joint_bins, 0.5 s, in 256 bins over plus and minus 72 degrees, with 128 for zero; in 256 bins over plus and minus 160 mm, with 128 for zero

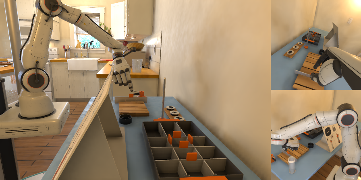R joints -28 10 112 -68 91 125, 554 65 106, 33 -8 -94, -20 -98 1, 6, tips 22 47 176, 22 86 179, 9 62 106, -14 57 94, -31 55 85. Torso joints 432. Camera 373 -891 332, 21 95 -24, 98 -21 2

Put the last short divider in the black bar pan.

128 129 129 129 126 131 11 128 128 128 128 128 128 128 128 128 128 128 128 128 128 128 128
